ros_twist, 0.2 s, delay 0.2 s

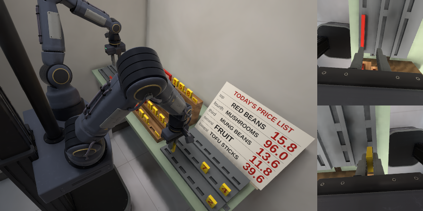R 389 -291 61, 0 0 -100, -100 -1 0, 11. L 409 329 156, 0 0 -100, 100 1 0, 27. Base. Camera 26 -630 737, 45 59 -67, 83 -55 8

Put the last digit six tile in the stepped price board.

right_twist: {linear: {x: 0.001, y: 0.212, z: 0.020}, angular: {x: 0.00, y: 0.00, z: 0.00}}
right_gripper: {position: 0.000}
left_twist: {linear: {x: 0.000, y: 0.000, z: 0.000}, angular: {x: 0.00, y: 0.00, z: 0.00}}
left_gripper: {position: 0.027}
cmd_vel: {linear: {x: 0.000, y: 0.000}, angular: {z: 0.00}}
